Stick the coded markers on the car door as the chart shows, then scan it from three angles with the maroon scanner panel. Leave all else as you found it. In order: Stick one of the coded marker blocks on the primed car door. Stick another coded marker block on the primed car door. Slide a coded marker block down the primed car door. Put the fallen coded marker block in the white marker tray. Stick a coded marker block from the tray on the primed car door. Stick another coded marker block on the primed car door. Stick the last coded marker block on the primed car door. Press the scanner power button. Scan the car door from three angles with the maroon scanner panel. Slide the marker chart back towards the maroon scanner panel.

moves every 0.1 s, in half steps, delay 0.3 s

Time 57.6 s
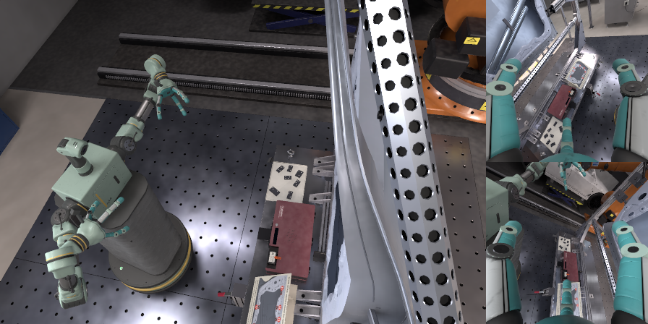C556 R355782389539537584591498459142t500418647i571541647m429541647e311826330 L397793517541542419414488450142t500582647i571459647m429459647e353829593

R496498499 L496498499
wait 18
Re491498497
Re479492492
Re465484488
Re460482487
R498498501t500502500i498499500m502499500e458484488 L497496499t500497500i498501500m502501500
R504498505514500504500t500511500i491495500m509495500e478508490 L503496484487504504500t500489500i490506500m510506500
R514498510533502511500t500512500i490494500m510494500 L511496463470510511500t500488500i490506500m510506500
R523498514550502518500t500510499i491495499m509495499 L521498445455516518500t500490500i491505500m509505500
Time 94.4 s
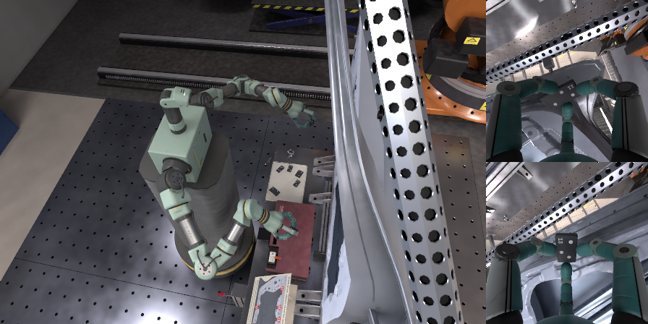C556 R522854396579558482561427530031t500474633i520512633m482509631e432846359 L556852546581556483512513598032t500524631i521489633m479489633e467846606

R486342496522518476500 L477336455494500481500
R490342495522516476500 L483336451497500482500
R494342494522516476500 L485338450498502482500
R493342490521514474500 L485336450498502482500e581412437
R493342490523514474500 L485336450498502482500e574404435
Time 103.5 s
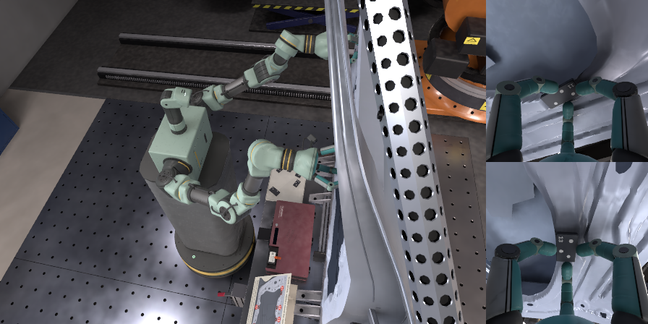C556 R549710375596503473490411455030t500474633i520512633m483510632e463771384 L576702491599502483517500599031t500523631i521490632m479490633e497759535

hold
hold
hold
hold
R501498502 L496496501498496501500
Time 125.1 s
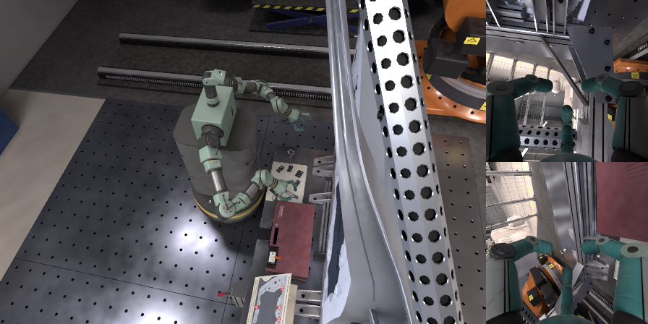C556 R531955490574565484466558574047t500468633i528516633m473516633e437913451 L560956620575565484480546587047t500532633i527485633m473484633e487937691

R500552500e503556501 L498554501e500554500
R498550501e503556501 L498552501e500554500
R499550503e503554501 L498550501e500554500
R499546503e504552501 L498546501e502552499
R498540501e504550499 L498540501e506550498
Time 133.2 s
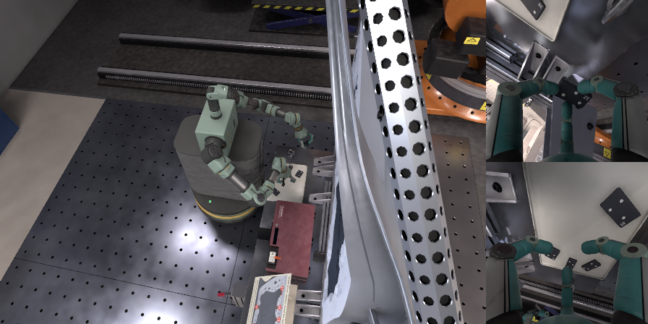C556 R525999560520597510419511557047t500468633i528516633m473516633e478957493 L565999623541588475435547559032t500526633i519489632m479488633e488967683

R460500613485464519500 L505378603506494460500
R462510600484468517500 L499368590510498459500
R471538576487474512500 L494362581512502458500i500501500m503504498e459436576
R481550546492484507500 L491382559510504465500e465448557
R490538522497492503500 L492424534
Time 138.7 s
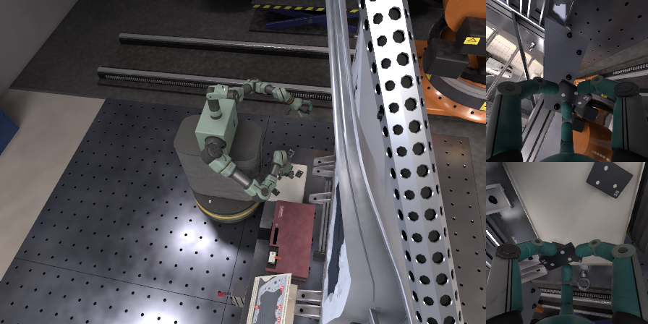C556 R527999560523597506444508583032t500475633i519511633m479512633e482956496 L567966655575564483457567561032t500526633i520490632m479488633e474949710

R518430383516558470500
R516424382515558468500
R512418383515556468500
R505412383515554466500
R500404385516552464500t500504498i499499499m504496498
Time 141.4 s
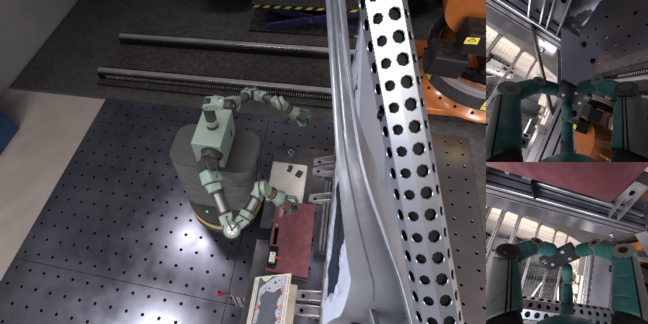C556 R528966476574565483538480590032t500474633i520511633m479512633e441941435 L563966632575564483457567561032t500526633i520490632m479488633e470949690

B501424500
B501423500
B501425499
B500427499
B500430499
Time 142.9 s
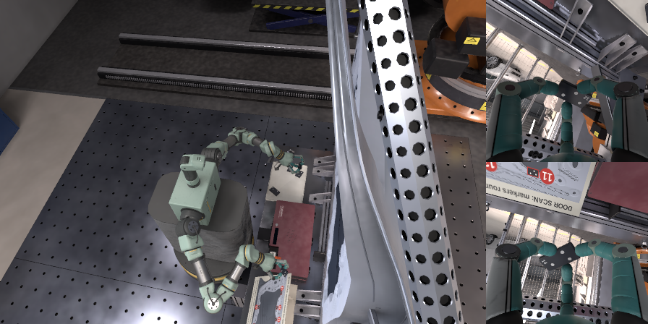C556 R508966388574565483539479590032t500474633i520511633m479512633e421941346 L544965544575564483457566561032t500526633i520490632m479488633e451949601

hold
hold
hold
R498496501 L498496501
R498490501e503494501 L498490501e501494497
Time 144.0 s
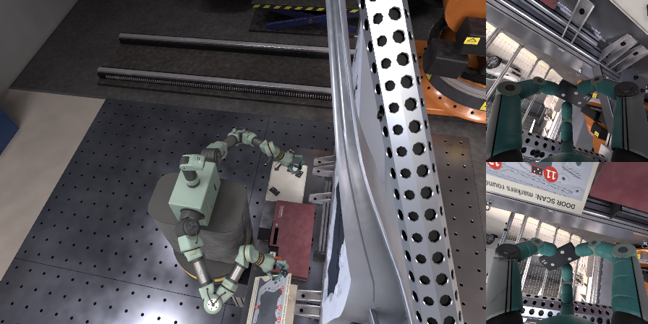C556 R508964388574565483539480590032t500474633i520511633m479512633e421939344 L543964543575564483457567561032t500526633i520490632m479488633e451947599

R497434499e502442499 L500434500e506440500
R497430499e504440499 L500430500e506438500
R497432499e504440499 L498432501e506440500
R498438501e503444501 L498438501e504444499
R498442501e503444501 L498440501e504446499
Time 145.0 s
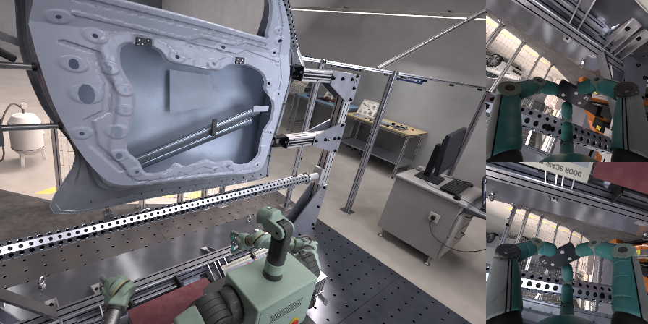C522 R526755581455565562412480457032t500474633i520511633m479512633e621730558 L398755486455564562493567426032t500526633i520490632m479488633e431738383

R500446500e498448499 L501444498e501450503
R501444498e498446499 L501444498e501448503
R503440499e498444499 L503442499e500444504
R503436499e499442502 L503438499e498442503
R503440499e499444502 L501440498e498444503
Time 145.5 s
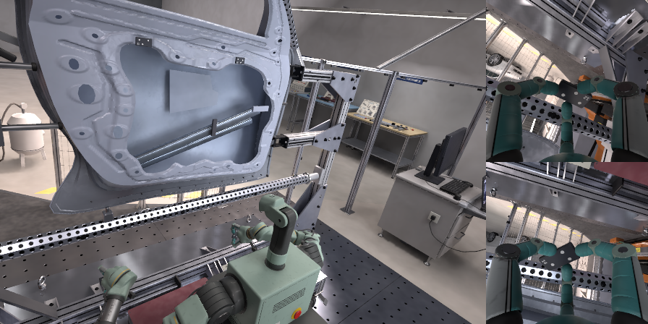C522 R526745581455565562412480457032t500474633i520511633m479512633e621721558 L398745486455564562493567426032t500526633i520490632m479488633e431729383

R501444498e497446501 L501442498e498448503
R501446498e497448501 L501444498e500450504
R501446498e498450499 L501444498e500450504
R501446498e498450499 L503446499e500450504
R501446498e498450499 L503446499e501450503
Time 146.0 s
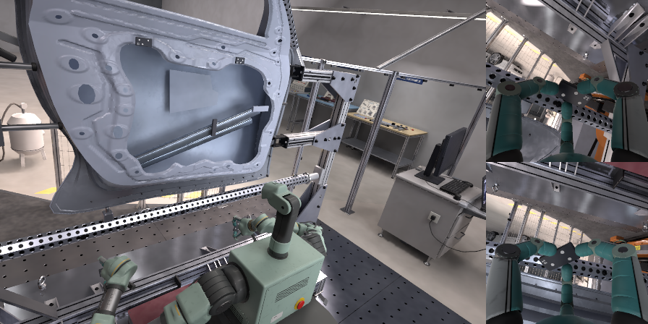C522 R526733581455565562412480457032t500474633i520511633m479512633e621709558 L398733486455564562493567426032t500526633i520490632m479488633e431717383

R501444498e497446501 L503444499e500448504
R503444499e500446500 L501444498e500448504
R503444499e500446500 L501444498e500450504
R503444499e500448500 L501444498e500448504
R501446498e498448499 L501444498e500450504
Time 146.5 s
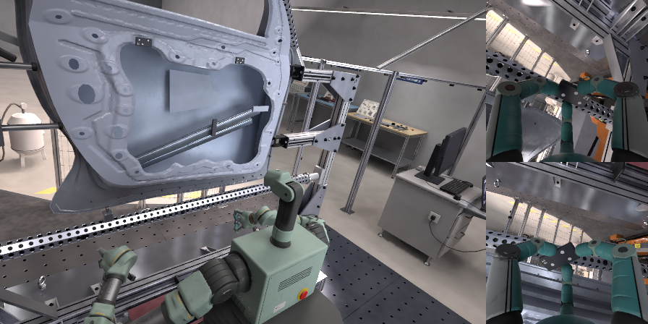C522 R526722581455565562412480457032t500474633i520511633m479512633e621698558 L398722486455564562493567426032t500526633i520490632m479488633e431706383

R501444498e497448501 L503444499e500448504
R501444498e497446501 L503442499e500448504
R501442498e497446501 L503442499e500448504
R501442498e498446499 L501442498e500448504
R503442499e498446499 L501442498e501446503
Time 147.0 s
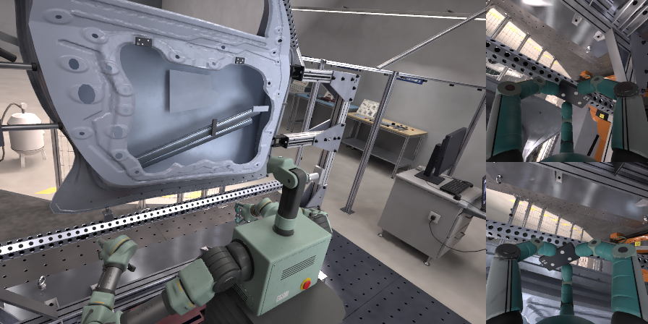C522 R526711581455565562412480457032t500474633i520511633m479512633e621687558 L398711486455564562493567426032t500526633i520490632m479488633e431695383

R503442499e500444500 L501442498e501446503
R503440499e499442502 L501440498e498444503
R501444498e497446501 L504444498e500448504
R501442498e497446501 L504442498e500448504
R501444498e498446499 L503444499e500448504
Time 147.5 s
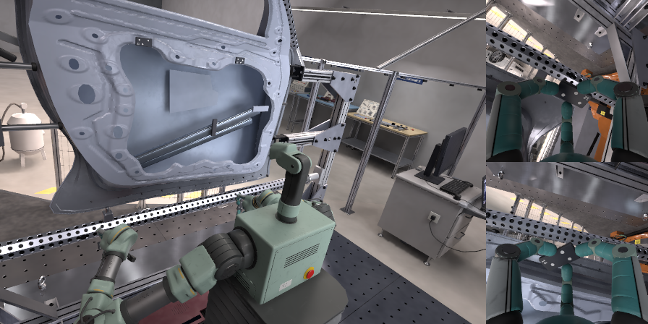C522 R526700581455565562412479457032t500474633i520511633m479512633e621676558 L398700486455564562493567426032t500526633i520490632m479488633e431684383

R503442499e498446499 L501442498e500446504
R503448499e498448499 L501446498e502450504
R503454499e499452497 L501452498e505454503
R501462498e499458497 L503462499e505462503
R501470498e499468497 L503470499e502472504
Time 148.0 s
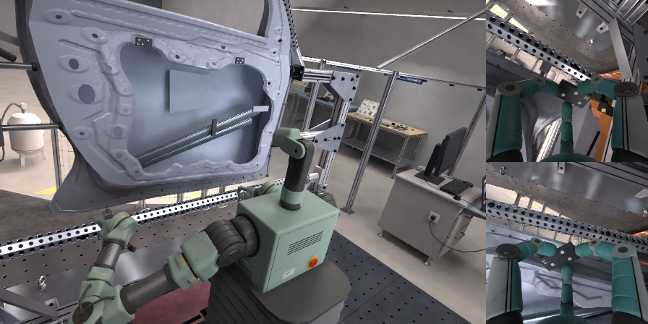C522 R526688581455565562412480457032t500474633i520511633m479512633e621664558 L398689486455564562493567426032t500526633i520490632m479488633e431672383

R501480498 L504480498
hold
hold
L501494498
hold
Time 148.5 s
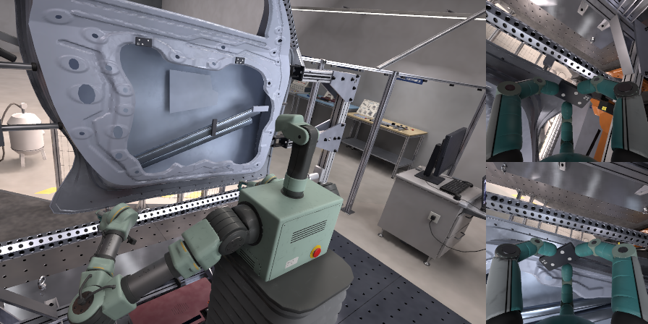C522 R526681581455565562412480457032t500474633i520511633m479512633e621656557 L398681486455564562493567426032t500526633i520490632m479488633e432664383

R504494498
hold
hold
R483466523492510516500 L486466538511494502500
R467436545484518530500 L474434576524486503500
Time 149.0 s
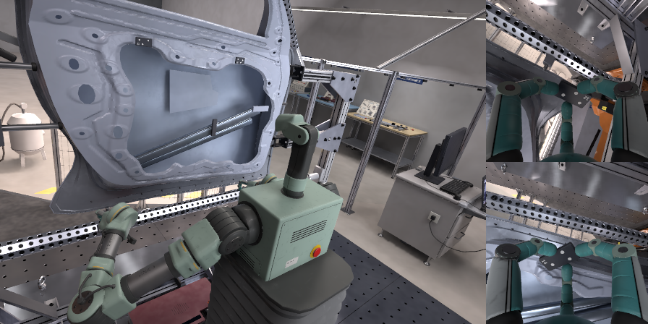C522 R526681581455565562412480457032t500474633i520511633m479512633e621656558 L398681486455564562493567426032t500526633i520490632m479488633e432664383

R462408561477526545500 L490394591536482503500
R475402555474530545500 L522372578538484503500
R498398537473532547500 L559358556536488503500e489510592
R519392519476532546500 L580356543530492505500e485498599
R535390512476532546500i498500499 L588356541526496504500
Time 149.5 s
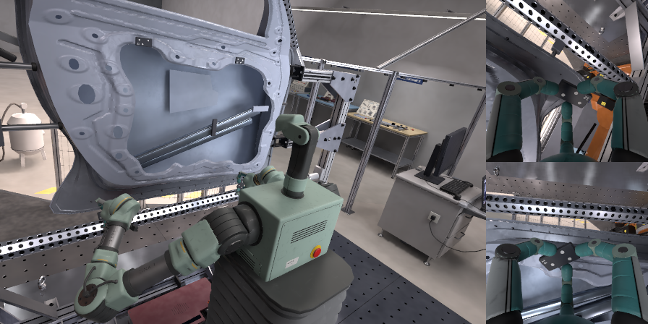C522 R521672588451562561413462469032t500474633i520511633m479512633e618654559 L395670497450556566497575434032t500526633i520490632m479488633e431668393

R541390514476534546500t500504498m504495497 L587358545521498504500
R544390520476534546500 L584360550518500504500
R545390523478532547500t500503499i499500500m503496498 L583362556516502505500
R547388527478532547500m504496498 L582364558515504507500
R549386528478530547500 L583362556512504507500e492410646
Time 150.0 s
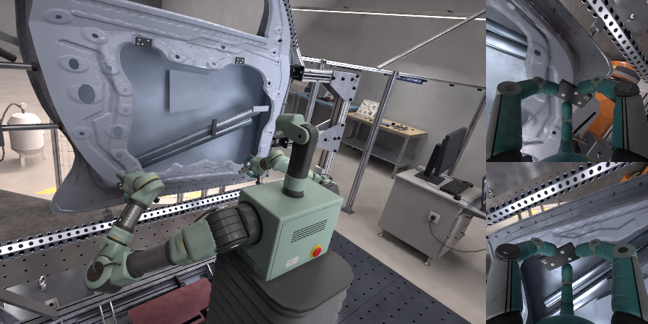C522 R526650593446556562427432498032t500474633i519511633m479512633e621646561 L411641508445540573498587451032t500526633i520490632m479488633e427666414

R551384532479530548500t500504498 L583362556512504507500e503398643
R550384533479528548500 L583362556511506509500
R550384536480528551500 L582362558510506511500e507364606
R551384539480526551500 L582362561507506511500e506344584
R552384542482526552500 L581364560507504511500e513336570
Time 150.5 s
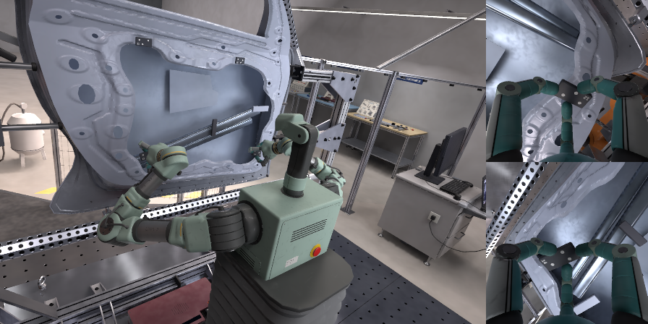C522 R535627600442548566456413524032t500474633i519511633m479512633e628636561 L427613520445531578493591459032t500526633i520490632m479488633e423650443

R551384543483524553500e510480499 L580364561507506511500e533358575
R551384543482522555500e501480503 L580366561509506513500e552384582
R551386546482520555500e491484506 L580366564508506514500e570406591
R551386551482520555500i499499499m504496497 L581368567507504516500
R550386552484518556500 L580368569507504516500
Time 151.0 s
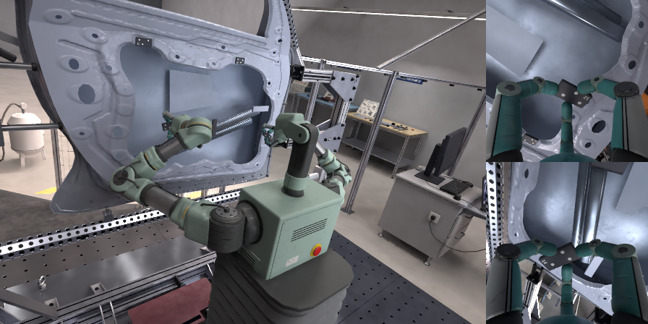C522 R546601610439534572501410543032t500475633i519511633m479512633e633628560 L446582535446521582483592465032t500526633i520490632m479488633e428614465

R548390556486518557500 L578370572506504518500
R547390557486516557500 L575372573507504519500
R541392566486514557500t500503498 L571374579508504521500i499501500
R536394574487512558500t500504498 L564378587507502523500t500496498m504504497e596424543
R525406581489510555500m504495497 L553384597507502523500i498501499e592420529
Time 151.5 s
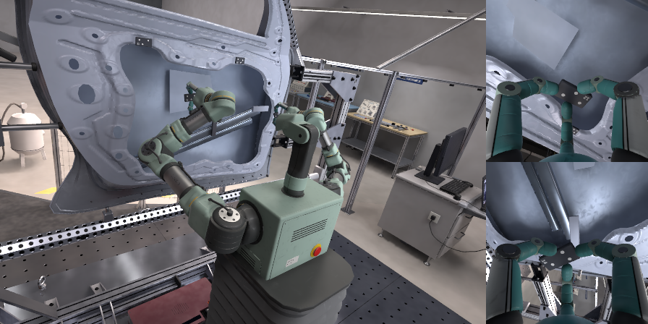C522 R556580621438520576537422551032t500475633i519511633m479512633e631625562 L460558550446513583473591469032t500526633i520490632m479488633e442598479

R508420585491510549500 L539396604507502523500
R485446585494506532500 L504424604
R464468577 L473454592
R464486550 L461480558
L471494527
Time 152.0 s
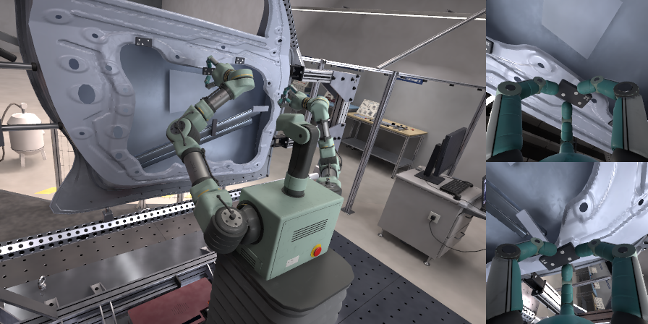C522 R562560640440503580568449553032t500474633i519511632m479512633e617619567 L473533573446501584458587472032t500526633i520490632m479488633e465578487

hold
Rt500503499m503496498 L499498494502500501500
R504496493 L504496493
R502496497500502500500t500503498
Rt500504498
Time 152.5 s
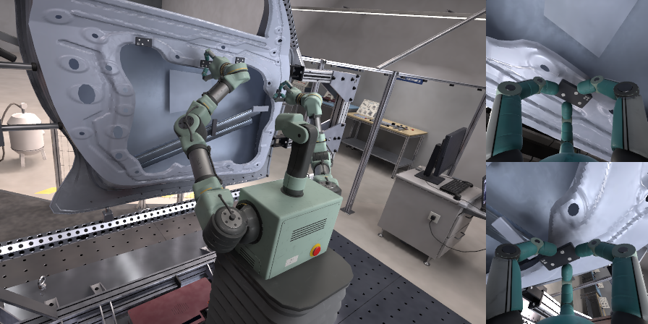C522 R557558647440502580569450553032t500474633i519511632m479512633e611617569 L467531581447500585457586473032t500526633i520490632m479488633e467576488

hold
hold
hold
hold
R502494489 L500496488
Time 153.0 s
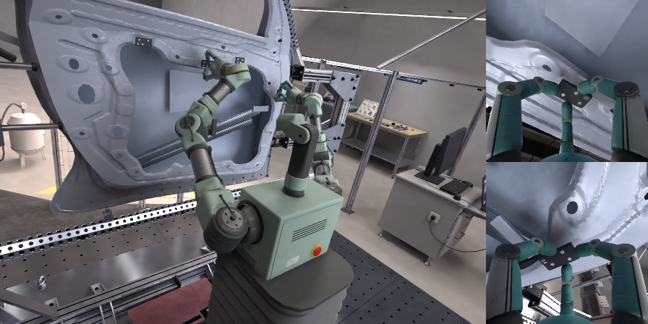C522 R557558647441502581569451552032t500474633i519511632m479512633e610617569 L468531581446499584457586473032t500526633i520490632m479488633e468576488

R500494488 L500498488
L497498489
hold
hold
hold
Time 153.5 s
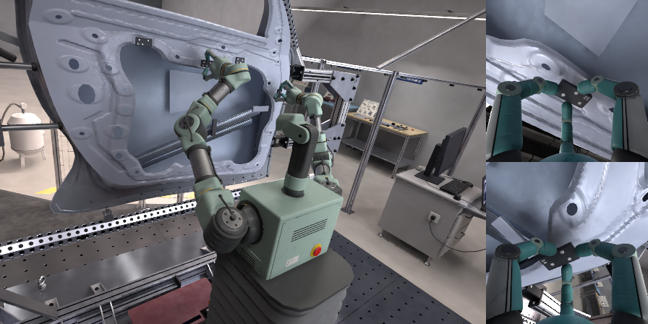C522 R557558647441502581569451552032t500474633i519511632m479512633e611617569 L468531580446499584457586473032t500526633i520490632m479488633e467576488

hold
R490498508502500501500 L492498509
R480498521 L482498522503502499500
R474498531500498500500 L476498530501500498500
R475498529498496499500 L476498527499496497500
R482498517497496498500 L485498517
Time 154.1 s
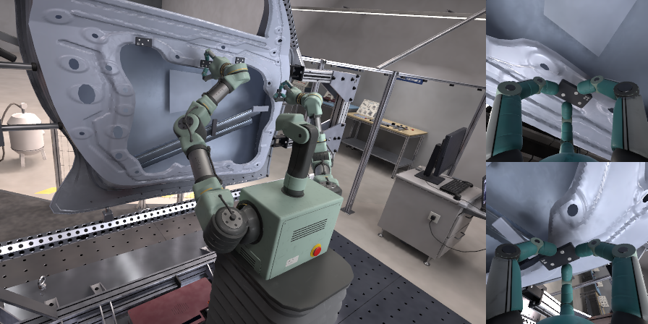C522 R557558647441502581569450552032t500474633i519511632m479512633e610617569 L467531581446499584457586473032t500526633i520490632m479488633e467577488

L495496504
hold
hold
hold
hold
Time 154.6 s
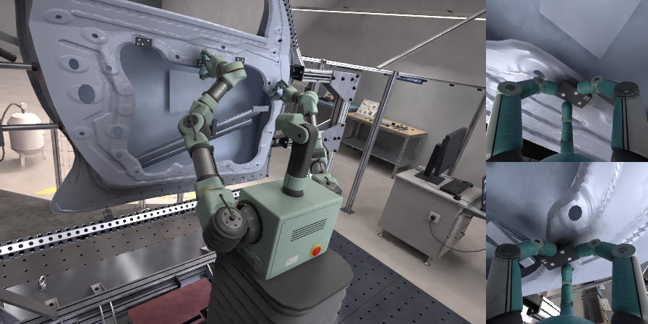C522 R552559653439503579568451554032t500474633i519511632m479512633e605615570 L463531587445501584459587472032t500526633i520490632m479488633e471575489

hold
hold
R498498499 L499500497
hold
hold
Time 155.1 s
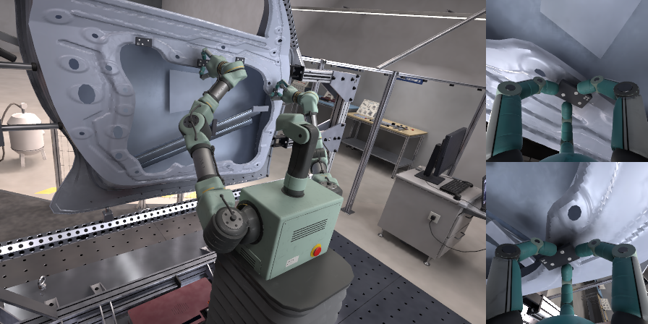C522 R553559652439504579568451554032t500474633i519511632m479512633e605614570 L464531586445500584459587472032t500526633i520490632m479488633e471575489

R499496494
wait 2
R499496494503504502500 L494498499
R497496493505506503500 L491498504
R497496493503504502500 L489498507
R497494493498498499500 L490498508
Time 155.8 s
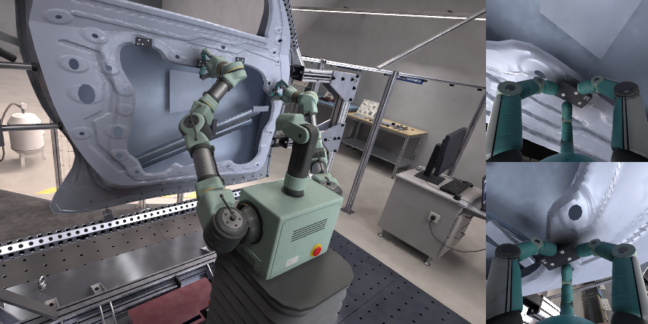C522 R552559653439503579568451554032t500474633i519511632m479512633e605614570 L464531587445500584459587472032t500526633i520490632m479488633e471575489

R499494494
Lt500497499i497501499m505504498
hold
hold
hold
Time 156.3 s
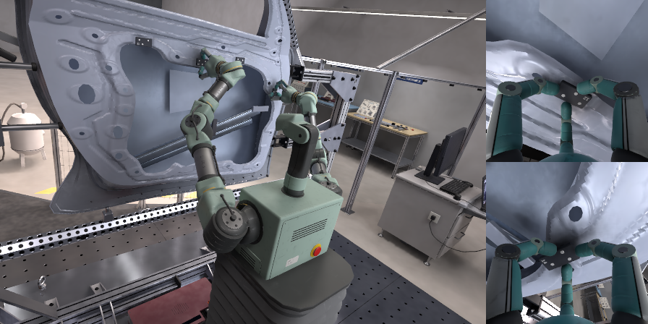C522 R552558653440503580569451553032t500474633i519511632m479512633e605615570 L462531589445500584459587472031t500525632i519490631m480487632e472575489

hold
hold
hold
hold
hold
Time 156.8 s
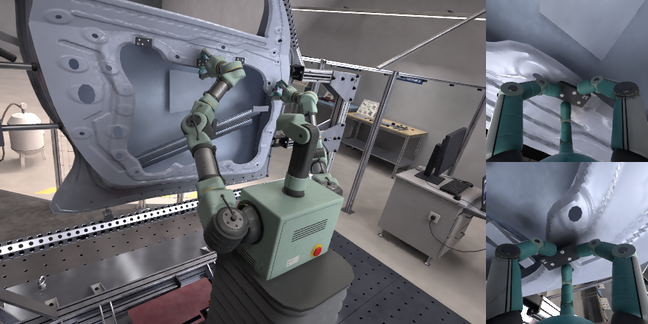C522 R552559653440503580569451554032t500474633i519511632m479512633e604615570 L462531589445501584459587473029t500526633i517491631m481486633e472575489

hold
hold
hold
hold
hold
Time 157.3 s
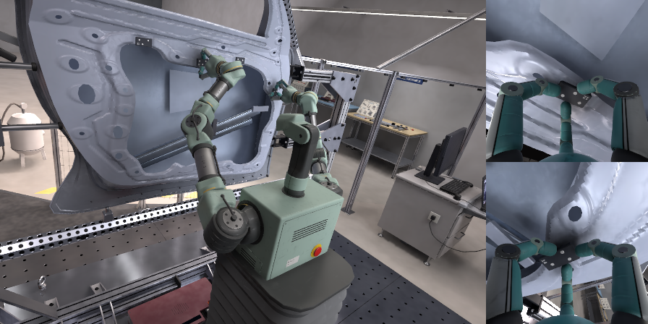C522 R552559653440503580569451554032t500474633i519511632m479512633e604615570 L462531589445500584459587473029t500525633i516491631m480486633e472575489

hold
hold
hold
hold
hold
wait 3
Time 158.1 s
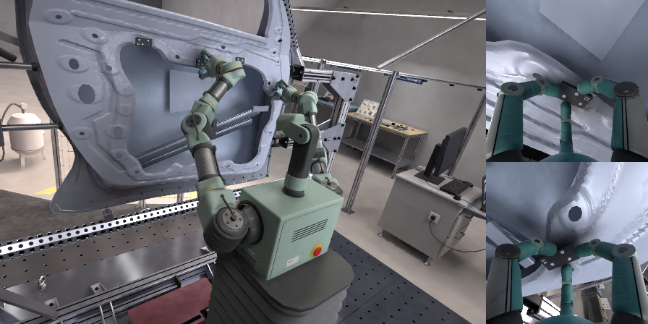C522 R552559653440503580569451554032t500474633i519511632m479512633e604615570 L462531589445500584459587473029t500525633i516491631m481487633e472575489

hold
hold
R494496501 L498498492
R490496508 L500498488
R486496510 L500498488
R487496509 Lt500496498i499500500m505505497
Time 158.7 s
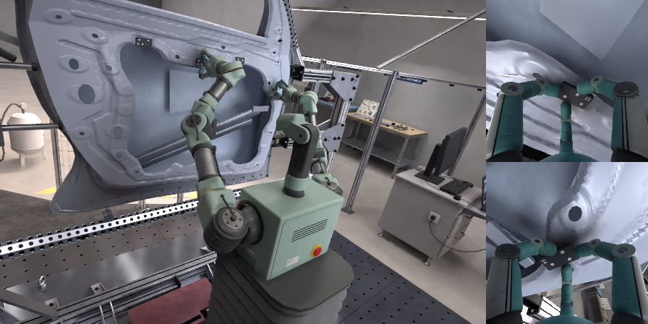C522 R552559653440503580569451554032t500474633i519511632m479512633e604615570 L462531589445500584459587473029t500525633i516491631m481487633e472575489

R492496502 Lt500497500m503502499
Lt500498501i499500502m501500502
Rm504496497 Lt500497501i498501502m502501502
Rt500504498m505495497 Lt500496501i497502502m503501502
Lt500496500i496502500m504502500
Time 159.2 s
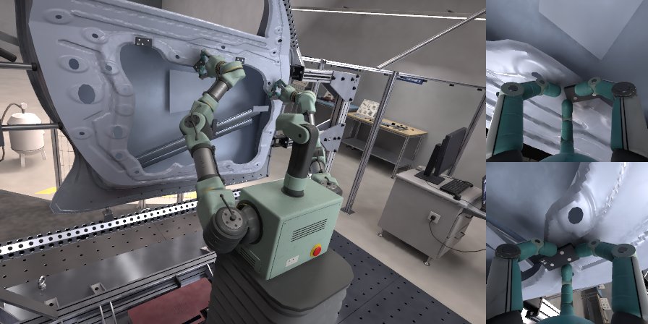C522 R550559655440503580569451554032t500475633i519511632m479512633e602613570 L462531588445500584459587472021t500521631i516491631m485492631e471575489

R498496496 Lt500496500i496503500m504503500
Lt500496500i496503500m504503500
Lt500496500i496503500m504503500
Lt500496500i495502500m505503500
Lt500496501i495502500m505502500
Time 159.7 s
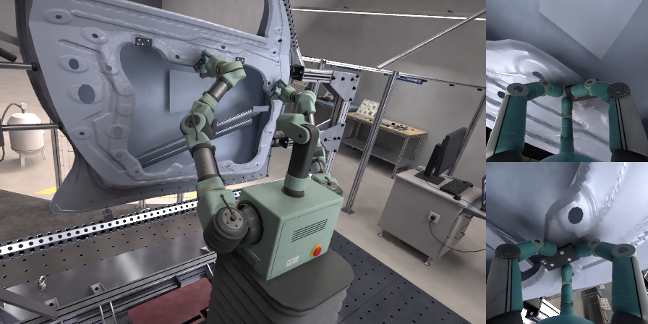C522 R550559655440503580569451554032t500475633i519511632m479512633e602613570 L463531588445500584459587472013t500516632i512493633m489493633e471575489

Lt500496501i495502500m504502500
Lt500502500i504498499m495497499
R500496493 Lt500512501i512493499m488493499
R501496491 L498498496t500519500i519489499m481489499
Rm504496497 L499498494t500519501i517490500m483490500
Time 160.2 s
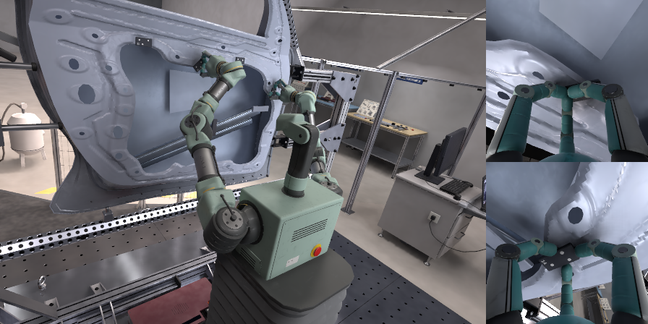C522 R550559655440503580569451554032t500475633i519511632m479512633e602613570 L463531588445500584459587472001t500510633i507496634m494497634e471575489

Rt500503499m504496498 L501498491t500516501
L509498478t500511501
Rt500503498 L522498462t500507501
Rt500504498 L543498435t500500499
L558496414t500496499
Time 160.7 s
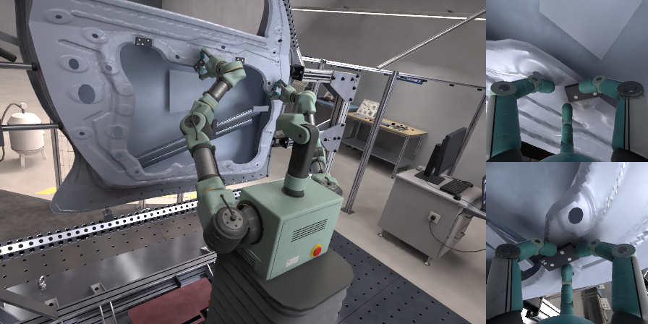C522 R551559655440503580569451554032t500475633i519511632m479512633e603614570 L463531588445500584459587472044t500531633i526485633m474485632e471575489

L552496424t500495499
hold
L510498480
R499498497
hold
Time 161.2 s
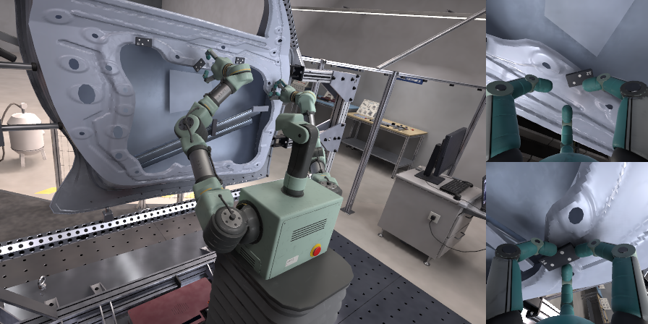C522 R551559655440503580569451554032t500475633i519511632m479512633e603614570 L471531576445500584458587473048t500533633i528484633m472484632e467578488

hold
hold
hold
R501494491 L504494493
R501494491 L504494493
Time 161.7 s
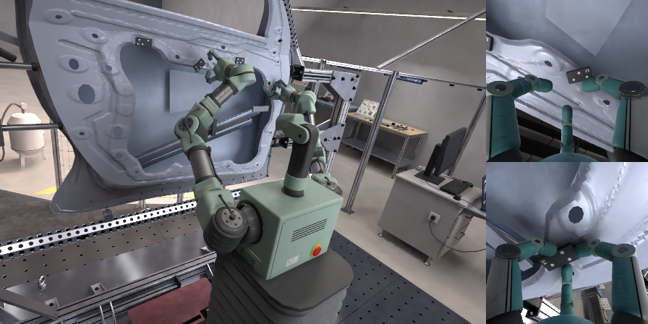C522 R551559655440503580569451554032t500475633i519511632m479512633e603614570 L472531575445500584459587472047t500532633i528484633m472484632e467578489

hold
R501496494
hold
hold
R501496491 L500498493
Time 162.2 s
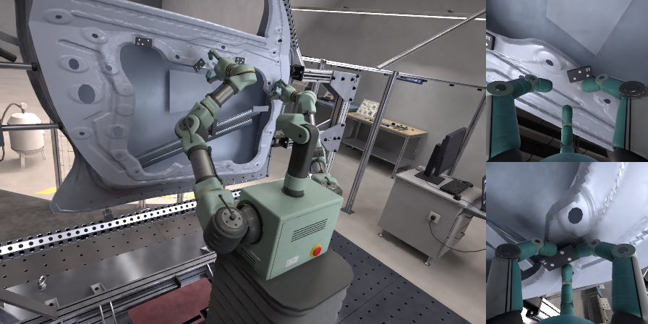C522 R551558654440503580569451554032t500475633i519511632m479512633e603614570 L473530575445500584459587472047t500532633i528484633m472484632e468577489

R503496488
R509496482
R514496478
R519496469
R522496464
R516496470
hold
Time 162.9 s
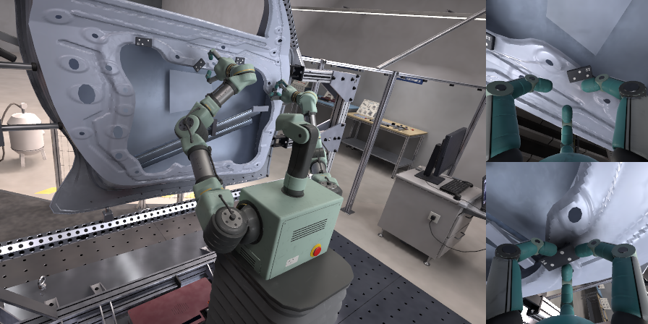C522 R552558652440503580569451554032t500475633i519511632m479512633e605615570 L472531574445500584459587472047t500532633i528484633m472484632e468578489

hold
hold
hold
hold
R500496496
